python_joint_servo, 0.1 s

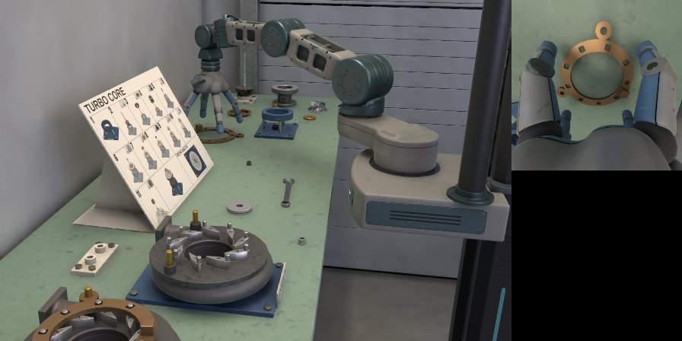R joints 49 -16 66 36 -1 78 27, 625 -419 51, 0 0 -100, 52 -85 0, 160, tips 0 -93 158, 94 0 157, 0 94 157, -94 0 157. Torso joints 573. Base. Camera 160 1299 555, 17 -92 -35, -98 -19 1
arm.servo_j([0.863, -0.287, 1.157, 0.624, -0.024, 1.358, 0.469])
arm.gripper.move(0.160)
arm.move_thumb(0.000, -0.093, 0.158)
arm.move_index(0.094, 0.000, 0.157)
arm.move_middle(0.000, 0.094, 0.157)
arm.move_ring(-0.094, 0.000, 0.157)
torso.move(0.573)
base.move(0.000, 0.000, 0.000)

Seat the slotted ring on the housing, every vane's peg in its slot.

arm.servo_j([0.866, -0.292, 1.173, 0.638, -0.021, 1.329, 0.467])
arm.move_thumb(0.000, -0.094, 0.158)
